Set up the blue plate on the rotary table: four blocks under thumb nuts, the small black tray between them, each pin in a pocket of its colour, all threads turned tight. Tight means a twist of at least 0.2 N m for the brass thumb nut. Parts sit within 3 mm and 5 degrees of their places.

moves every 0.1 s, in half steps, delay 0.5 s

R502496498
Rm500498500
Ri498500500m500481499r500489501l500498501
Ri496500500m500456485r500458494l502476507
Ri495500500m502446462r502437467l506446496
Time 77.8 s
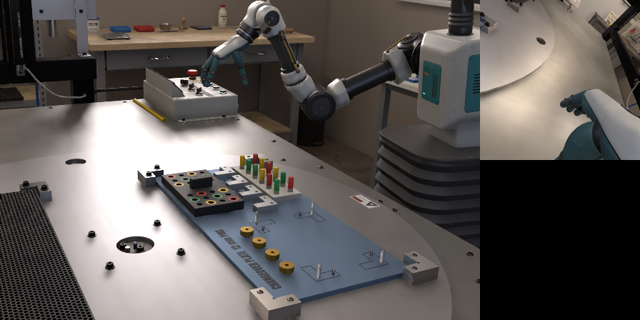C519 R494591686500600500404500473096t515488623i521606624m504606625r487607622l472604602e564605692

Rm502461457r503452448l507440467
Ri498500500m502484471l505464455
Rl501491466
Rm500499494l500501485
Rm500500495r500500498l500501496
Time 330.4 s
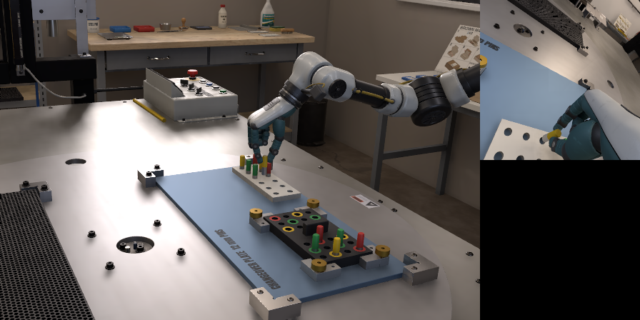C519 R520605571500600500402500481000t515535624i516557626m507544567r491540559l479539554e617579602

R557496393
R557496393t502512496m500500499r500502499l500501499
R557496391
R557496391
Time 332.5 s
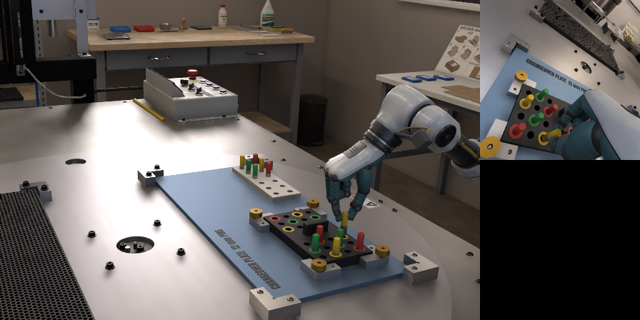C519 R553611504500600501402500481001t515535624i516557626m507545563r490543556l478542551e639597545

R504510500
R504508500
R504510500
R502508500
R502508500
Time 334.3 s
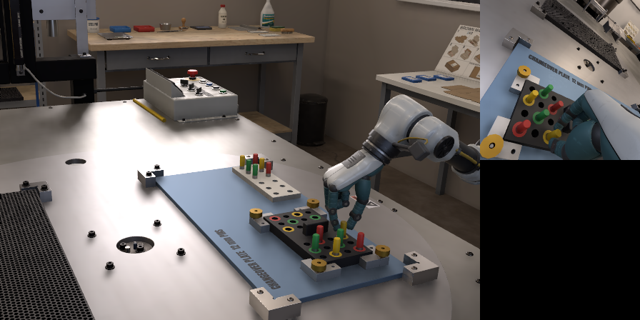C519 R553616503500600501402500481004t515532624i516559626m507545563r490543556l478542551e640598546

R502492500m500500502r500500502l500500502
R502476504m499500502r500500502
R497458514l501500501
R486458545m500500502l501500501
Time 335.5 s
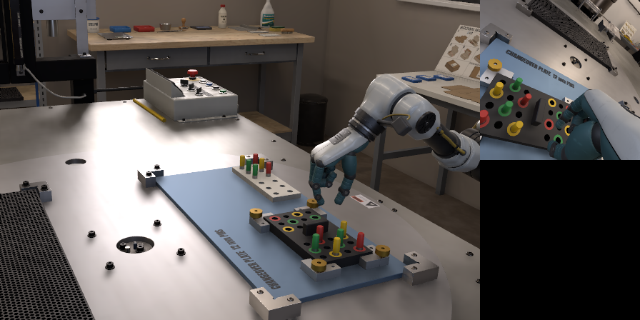C519 R546609522500600501402500481010t515529624i515564625m507543574r490540566l479539559e632598562

R461496612
R461496612
R463496612
R463494612
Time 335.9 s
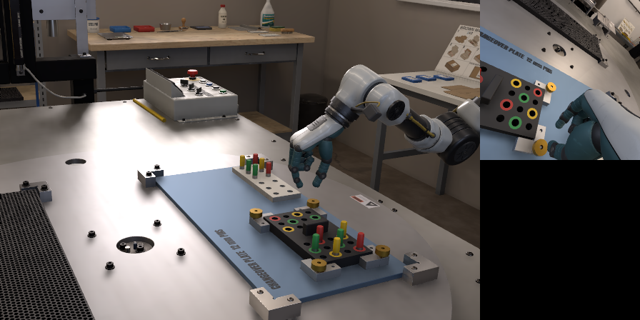C519 R539609541500600501402500480010t515529624i515564625m507543574r490540566l479539559e627596579

R465496606
R470498589
R477504565
R488514535
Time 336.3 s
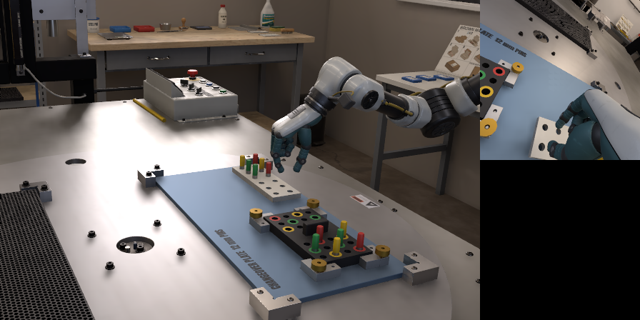C519 R530609566500600501402500480010t515529624i515564625m507543574r490540566l479539559e622583607

R495526516
R502532502
R502532500
R502518498
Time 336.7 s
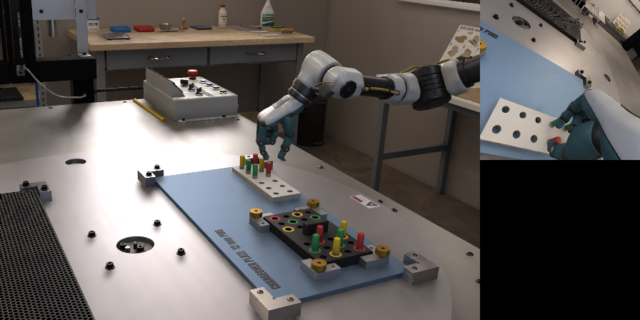C519 R523610584500600500402500481010t515529624i515564625m507543574r490540566l479539559e622573618

R502506498
hold
hold
Rt500505500i500496500
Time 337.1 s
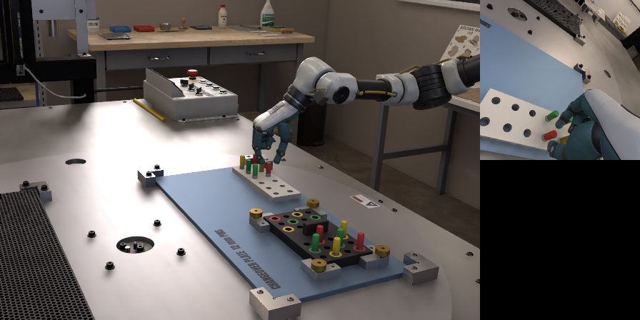C519 R522616586500600500402500481010t515529624i515564625m507543574r490540566l479539559e622575618

hold
Rt500505500i500496500
Rt500505500i500496500
Rt500504500i500496500
Rt500501500i500498500
Rt501504498i501496498m500500499
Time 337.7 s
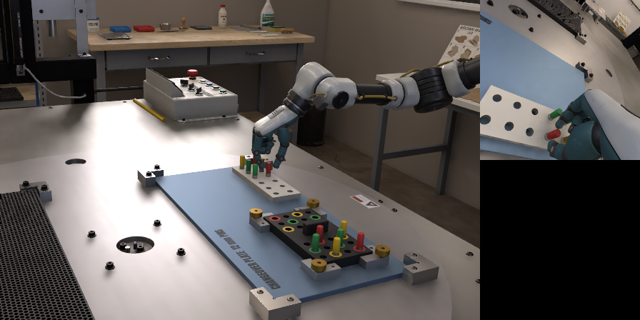C519 R522617586500600501402500481006t515532624i515562625m507543574r490540566l479539559e623576617

Rt501509497i501492497m500500497r500500497l501501498
Rt502512496i502489496
Rm500500497r500500497l501500497
R504486498t501511497m500500497r500500497l500500498
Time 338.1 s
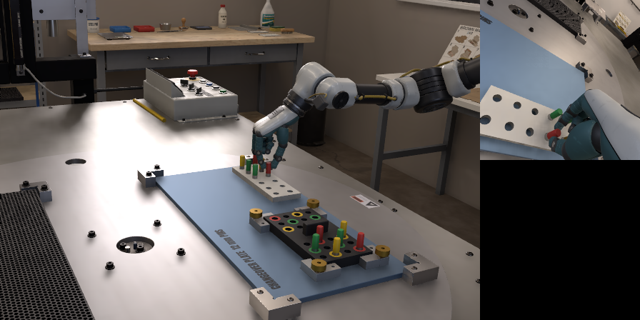C519 R522617586500600501402500481001t515535625i516559626m507543575r490540566l479539559e623576617

R504470498m500500497l500500498
R507452484m500500497r500500497l500500498
R512442461
R519452431m500500497r500501497l500501498
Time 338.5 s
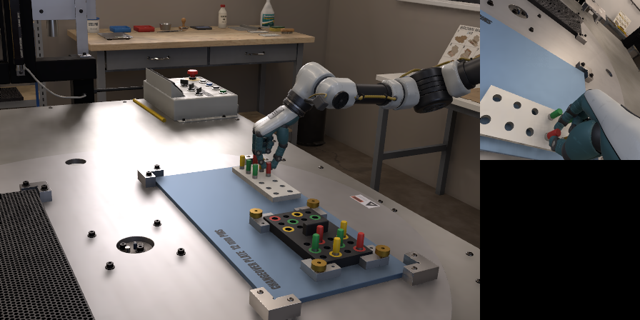C519 R522617586500600501402500481000t515536624i516558625m507543572r490540563l479540557e623576617

R527472405
R529490389m500500497r500501498l500501498
R530496383
R530496383m500501498r499501498l500501498
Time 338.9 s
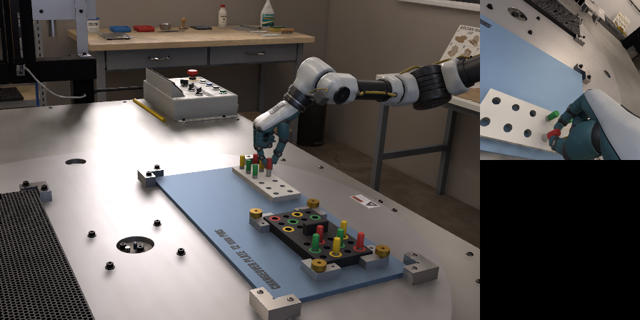C519 R523612584500600501402500481000t515536624i516558625m507544568r490540560l479540555e622574618

R532496383
R532496385
R531496387
R532496385
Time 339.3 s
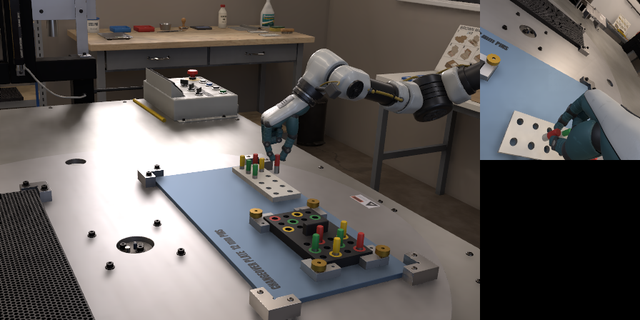C519 R527607566500600500402500481000t515536624i516558625m507544565r490541557l478541552e621584602

R532496385
R529500395
R526502409
R519508435
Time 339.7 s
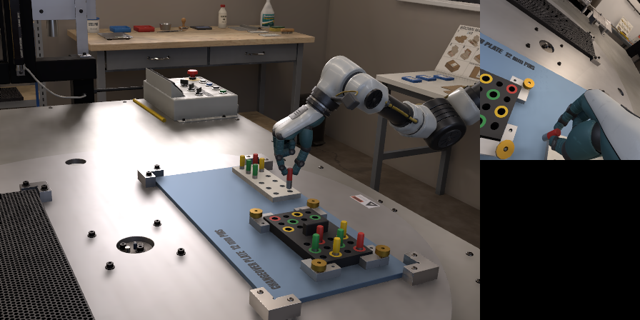C519 R533607544500600500402500481000t515537624i516558625m507545564r490542556l478542551e623592580

R514516461498500500500
R507518482
hold
hold
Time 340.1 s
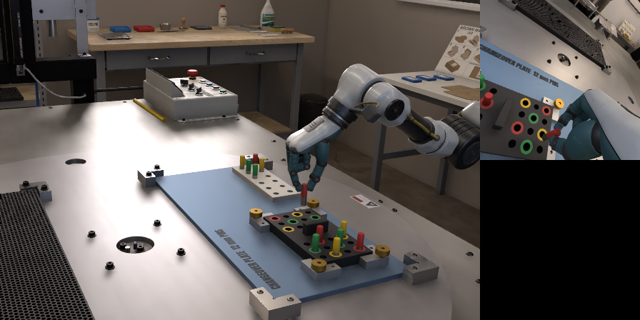C519 R537607525500600501402500481000t515537624i516558625m507545564r490542556l478542551e626593563

R504496500
hold
hold
hold
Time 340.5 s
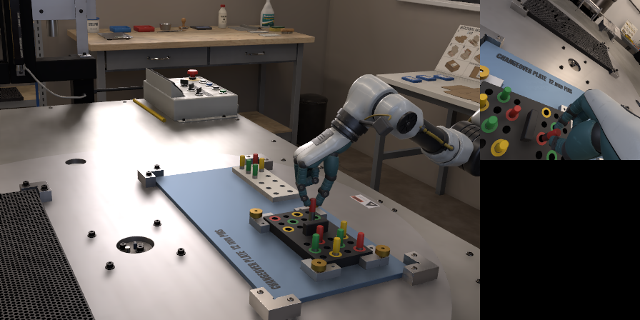C519 R540611515500600500402500481000t515537624i516558625m507545564r490542556l478542551e629594555

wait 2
R504500500
R504504500
R504508500
R502508500
R502508500
R502508500
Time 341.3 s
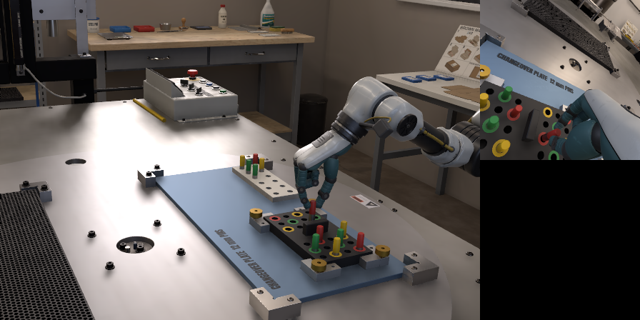C519 R540611515500600500402500481000t515537624i516558625m507545564r490542556l478542551e629594555

R504508500
R504508500
R504506500
hold
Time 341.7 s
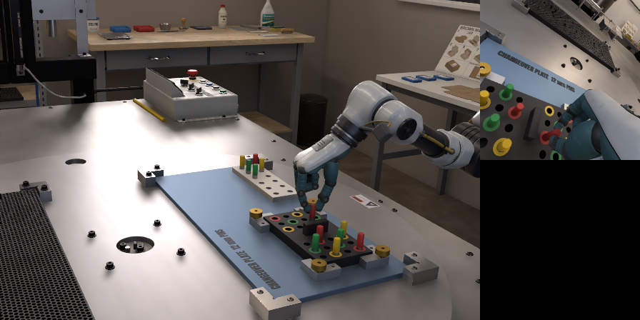C519 R540613515500600500402500481000t515537624i516558625m507545564r490542556l478542551e630594555

hold
R502496498
hold
Rt501508498i501492498m500500499r500501500
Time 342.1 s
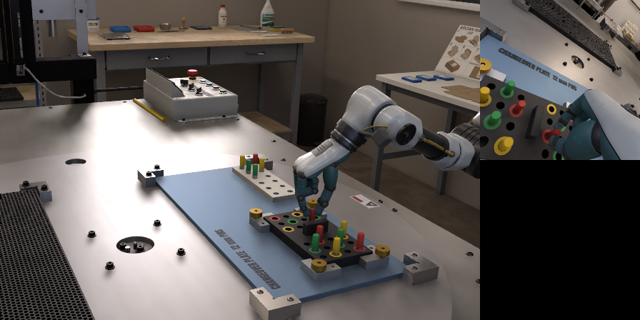C519 R540616516500600500402500481000t515537624i516558625m507545564r490542556l478542551e630595556

Rt500503499i500497499m500500499
Rt500499500i500501500m500500501r500499500
Rt500497500i500503500m500500501r500499500
Rt500495500i500505500
hold
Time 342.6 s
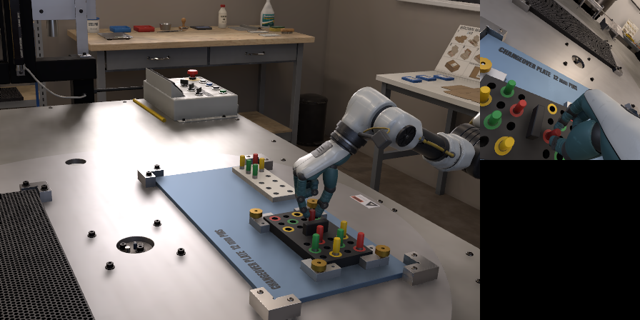C519 R540616515500600500402500481000t515537624i516558625m507545564r490542556l478542551e630595556

Rt500496500i499501500m500499503r500500503l500499501
Ri499500500m500498504r500499503l501498505
Rm500498505r500499507l500499504
Rm499500506l501498504
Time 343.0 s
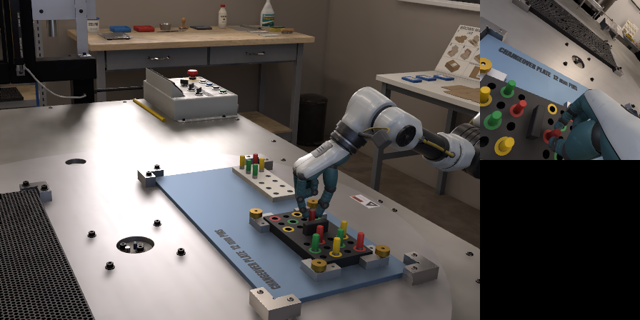C519 R540616515500600500402500481004t515534625i516561625m507545564r490542556l478542551e630595556

R502492500r500500503l501499504
R502476504i500501500m500501504r500500502l501500504
R497460514r500500502
R486460543r500500502
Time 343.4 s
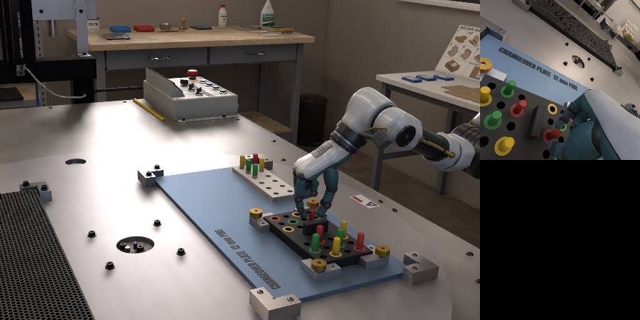C519 R540616515500600500402500481009t515530624i515564625m507543567r490541559l478540554e630595556

R474472575
R465486598r500500501
R461492606
R461496606
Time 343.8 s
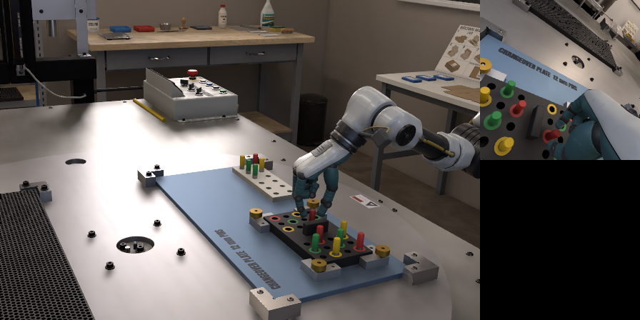C519 R540614516500600500402500481009t515529624i515564625m506543573r490540564l479539559e629594556

R463496606
R463496604
R461494606
R461496606
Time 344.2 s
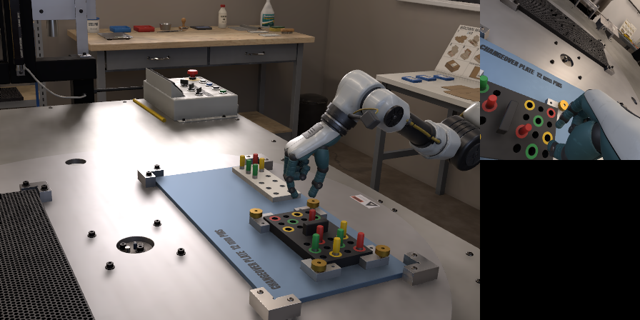C519 R534609530500600500402500481010t515529624i515565625m507543574r490540566l479539559e623592571

R463496606
R463496604
R465494598
R472498579500500502500
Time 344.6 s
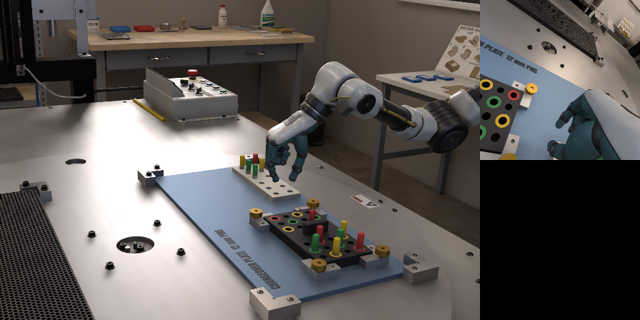C519 R526609551500600500402500481010t515529624i515565625m507543574r490540566l479539559e619587588

R481506555
R493518530
R497524512
R502530502
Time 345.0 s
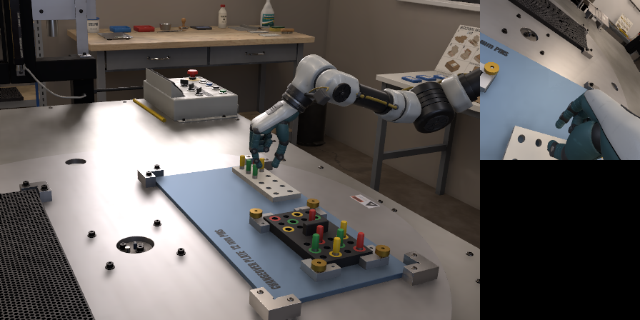C519 R518610571500600500402500481010t515529624i515565625m507543574r490540566l479539559e616579601

R502528500
R504518500
hold
R504498498
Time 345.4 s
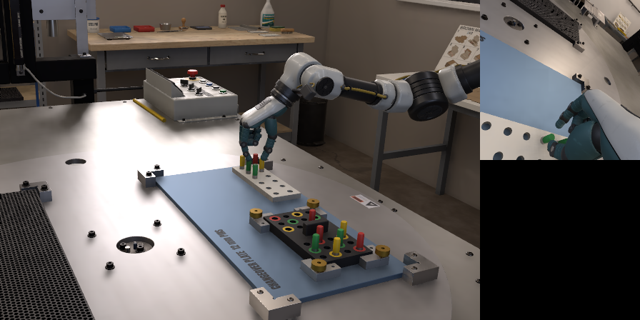C519 R514612581500600500402500480010t515529624i515565625m507543574r490540566l479539559e616577604

R504496498
hold
hold
Rt500505500i500495500
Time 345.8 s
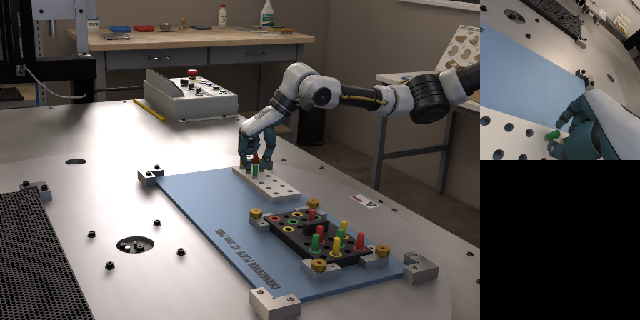C519 R514617582500600500402500480010t515529624i515565625m507543574r490540566l479539559e617579603

hold
Rt500505500i500495500
Rt500505500i501495500
Rt500505500i501495500
Rt500502499i500498499
Rt501506498i501494498m500500499r500500499l500500499
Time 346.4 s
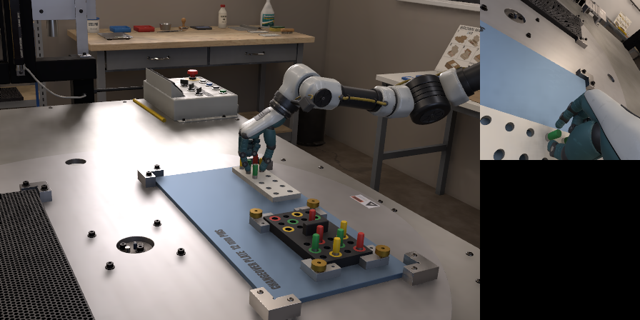C519 R514617582500600500402500480006t515532625i515562626m507543574r490540566l479539559e617579603

Rt501510496i501490496m500500497r500500497l500500497
R504492498t501512496i502488496
R504476498i502488496m500500497r500500497l501500497
R506458494m500500497r500500497
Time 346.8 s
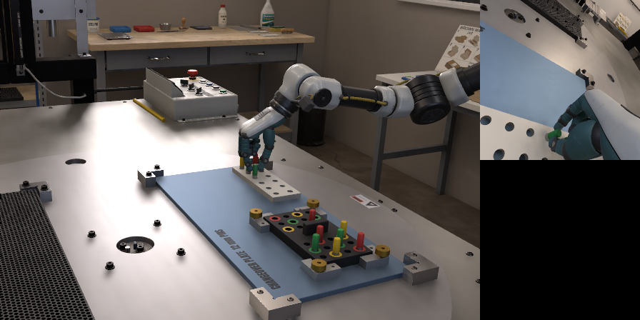C519 R514617582500600500402500481001t515535625i516559626m507543574r490540566l479539559e617579603

R515442475m500500497l501501498
R528440449m500500497r500500497l500500498
R542458420
R553480400m500500497r500501497l500500498
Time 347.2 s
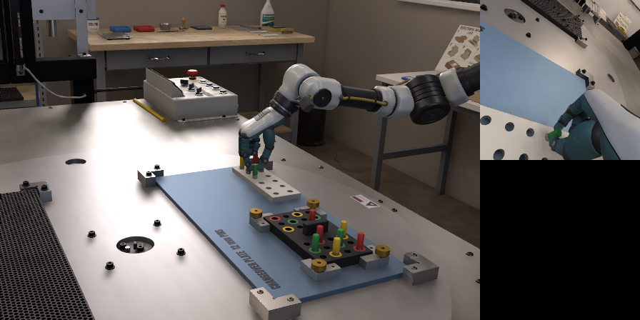C519 R514617581500600500402500480000t515536624i516558625m507543571r490540563l479540557e617578603

R557496389
R557498389m500500497l500501498
R558496387m500501498r500501499
R557496391
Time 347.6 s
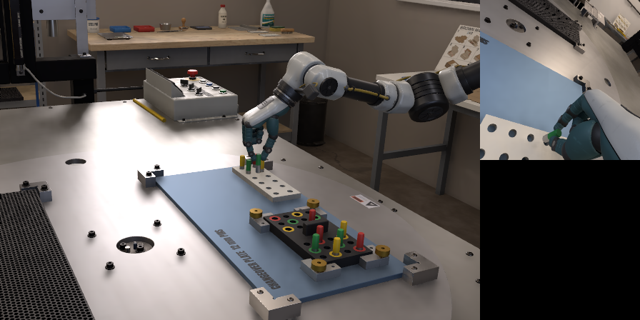C519 R517607575499600500402499481000t515536624i516558625m507544567r490540560l479540554e617579603

R557496391
R555496393r499501499l500501499
R551500402
R542506418
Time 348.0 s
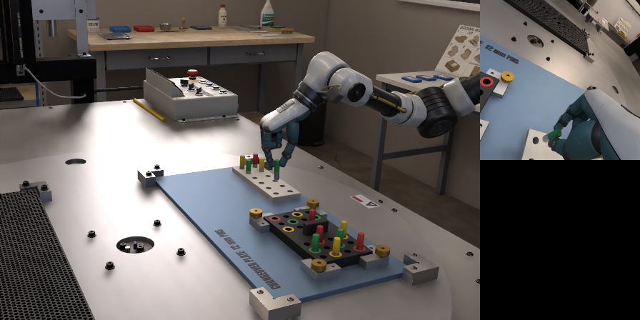C519 R528607554499600500402499481000t515536624i516558625m507544564r490541557l478541552e620588590

R529518447
R515522475
R506518492
R504506498
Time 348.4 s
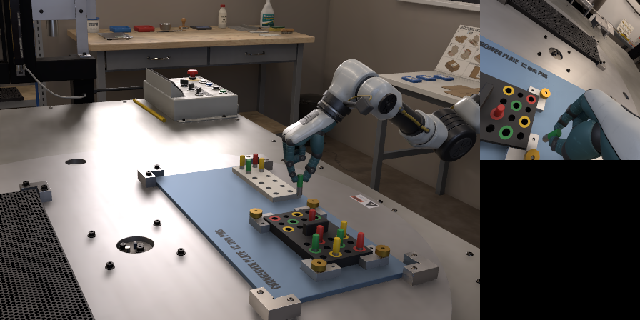C519 R537607536499600500402499481000t515536624i516558625m507545563r490542557l478541551e625594575

hold
hold
hold
hold
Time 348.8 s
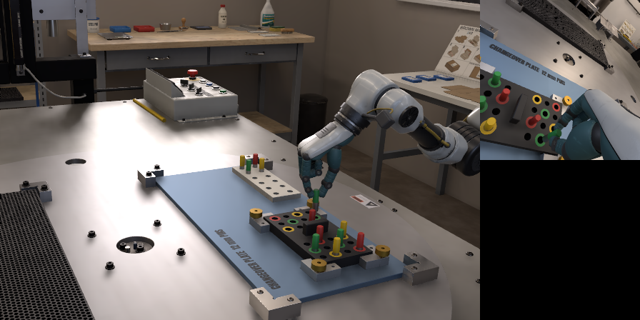C519 R543610524500600500402500481000t515536624i516558625m507545563r490542556l478542551e630597564

R502498500
R502500500
R502504500
R502506500
R502508500
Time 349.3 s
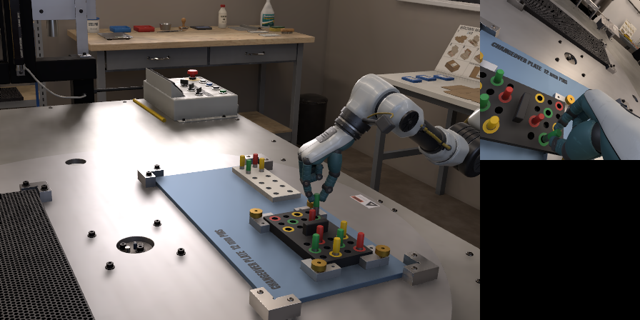C519 R543611524500600500402500480000t515536624i516558625m507545563r490542556l478542551e630597564

R504508500
R504508498
R504508498
R502508500
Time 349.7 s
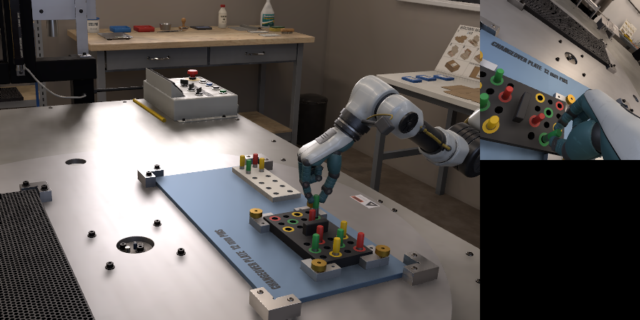C519 R543612524500600500402500480000t515536624i516558625m507545563r490542556l478542551e630597564

R502506500
R502502500
hold
hold
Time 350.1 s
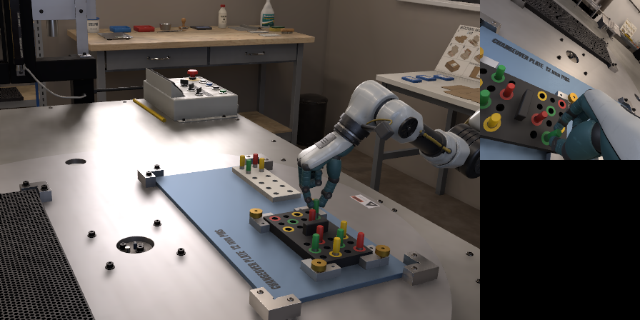C519 R543615524500600500402500480000t515536624i516558625m507545563r490542556l478542551e631598564

Rt501506498i501494498
Rt500499500i500499500
Rt500498500i500502500
Rt500496500i499504500
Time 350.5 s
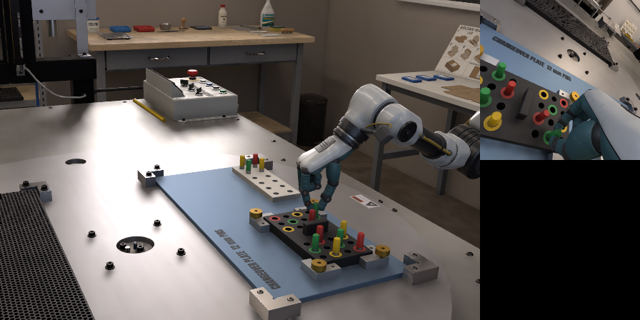C519 R543616524500600500402500481000t515536624i516558625m507545563r490542556l478542551e631598565

Rt500495500i499506500m500500502r500499502l500499501
Rm500499505r501497503l501498505
Rm500499503r500499506l500499504
Rm499499506r500499504l501498504
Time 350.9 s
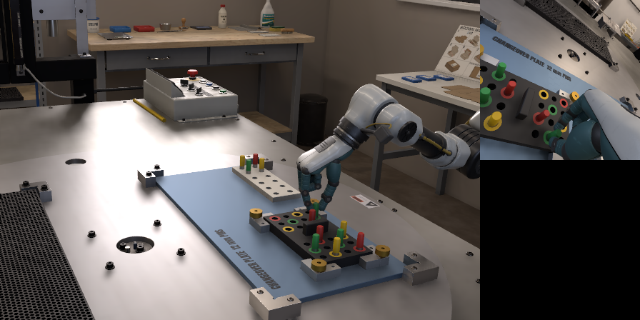C519 R543616524500600500402500480002t515534624i516558626m507545563r490542556l478542551e632598565

Rm499500505l501499504
Rm500500505r500500502l501499504
R502484502m500500502r500500502
R502466506m500500502r500500502
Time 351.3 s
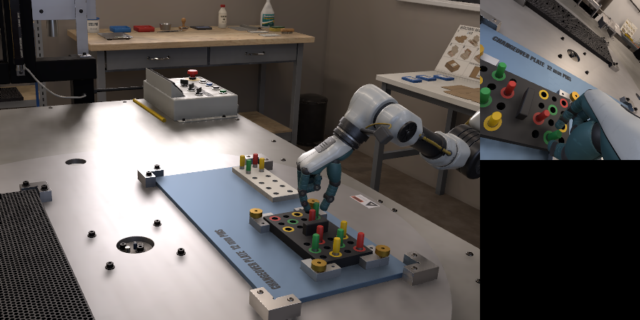C519 R543616524500600500402500480010t515529624i515564626m507544567r490540560l478540554e632598565

R493456528r500500502
R481464561r500500502
R472480591
R467490609
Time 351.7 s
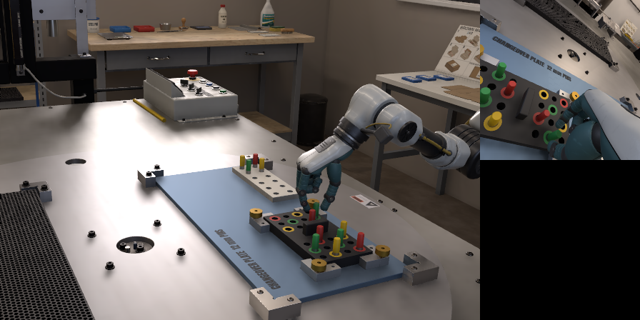C519 R543616524500600500402500480010t515529624i515565626m507543572r490540563l479539558e632598565

R465494610
R465494610
R465496608m500500501
R467496609
